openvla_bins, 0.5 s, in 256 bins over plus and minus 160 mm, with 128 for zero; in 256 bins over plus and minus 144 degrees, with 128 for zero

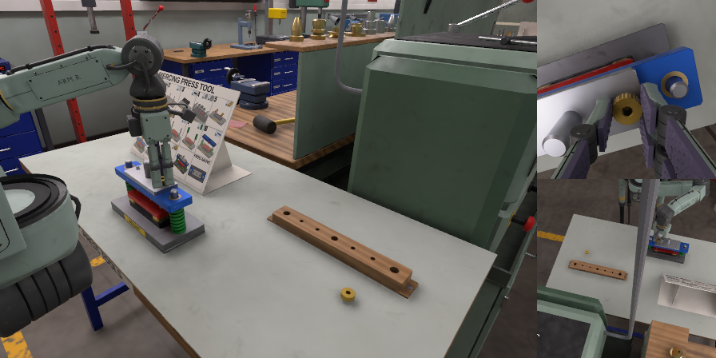R -233 -8 727, -2 88 47, 46 43 -78, 23. Base. Camera 485, 2 -88 -47

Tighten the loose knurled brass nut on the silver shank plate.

128 128 128 128 128 128 81 128 128 128
